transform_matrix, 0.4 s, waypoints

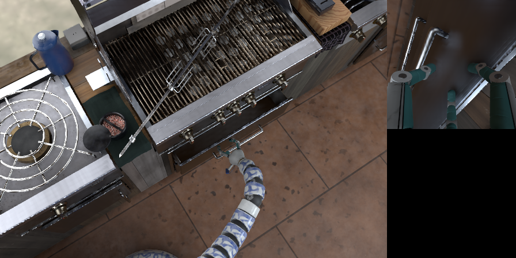R 898 -235 494, 57 59 -58, 42 40 82, 71, tips 0 -43 147, 38 22 147, -38 22 147. Camera 334 -166 2313, 32 7 -94, 23 -97 1
matrix: -0.709 0.417 0.569 0.898 0.705 0.399 0.586 -0.235 0.017 0.817 -0.577 0.494; gripper: 0.071; thumb: 0.000 -0.043 0.147; index: 0.038 0.022 0.147; middle: -0.038 0.022 0.147

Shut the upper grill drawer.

matrix: -0.702 0.419 0.576 0.945 0.712 0.400 0.577 -0.189 0.012 0.815 -0.579 0.495; gripper: 0.074; index: 0.040 0.025 0.148; middle: -0.039 0.025 0.147
